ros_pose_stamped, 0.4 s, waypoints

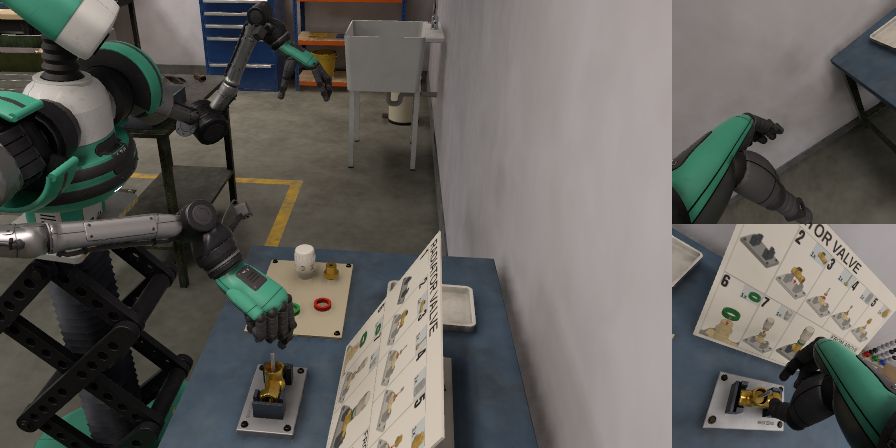R 482 -324 129, 3 -1 -100, 95 -32 3, 14, tips 15 26 124, 15 67 125, 7 43 73, -10 39 65, -21 38 58. L 420 423 299, 0 0 -100, -100 0 0, 96, tips 15 12 123, 21 -106 124, 4 -106 125, -13 -107 122, -28 -104 102. Base. Camera 666 -1027 726, -10 87 -48, 99 11 0
right_pose: {position: {x: 0.4824, y: -0.3245, z: 0.1287}, orientation: {x: 0.812, y: 0.583, z: 0.009, w: 0.010}}
right_gripper: {position: 0.0137}
right_thumb: {thumb_x: 0.0148, thumb_y: 0.0261, thumb_z: 0.1240}
right_index: {index_x: 0.0150, index_y: 0.0669, index_z: 0.1251}
right_middle: {middle_x: 0.0067, middle_y: 0.0426, middle_z: 0.0730}
right_ring: {ring_x: -0.0096, ring_y: 0.0391, ring_z: 0.0645}
right_little: {little_x: -0.0213, little_y: 0.0384, little_z: 0.0580}
left_pose: {position: {x: 0.4196, y: 0.4234, z: 0.2990}, orientation: {x: 0.707, y: -0.707, z: 0.000, w: 0.000}}
left_gripper: {position: 0.0960}
left_thumb: {thumb_x: 0.0151, thumb_y: 0.0120, thumb_z: 0.1231}
left_index: {index_x: 0.0211, index_y: -0.1056, index_z: 0.1242}
left_middle: {middle_x: 0.0040, middle_y: -0.1062, middle_z: 0.1253}
left_ring: {ring_x: -0.0126, ring_y: -0.1069, ring_z: 0.1215}
left_little: {little_x: -0.0281, little_y: -0.1044, little_z: 0.1022}
base: {forward: 0.0000, left: 0.0000, turn_left: 0.000}

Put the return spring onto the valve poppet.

right_pose: {position: {x: 0.4824, y: -0.3246, z: 0.1320}, orientation: {x: 0.814, y: 0.581, z: 0.006, w: 0.008}}
right_gripper: {position: 0.0188}
right_thumb: {thumb_x: 0.0148, thumb_y: 0.0211, thumb_z: 0.1255}
right_index: {index_x: 0.0151, index_y: 0.0738, index_z: 0.1266}
right_middle: {middle_x: 0.0059, middle_y: 0.0440, middle_z: 0.0804}
right_ring: {ring_x: -0.0096, ring_y: 0.0402, ring_z: 0.0657}
right_little: {little_x: -0.0213, little_y: 0.0386, little_z: 0.0593}
left_pose: {position: {x: 0.4199, y: 0.4235, z: 0.2986}, orientation: {x: 0.707, y: -0.707, z: 0.000, w: 0.000}}
base: {forward: -0.0001, left: -0.0002, turn_left: 0.000}
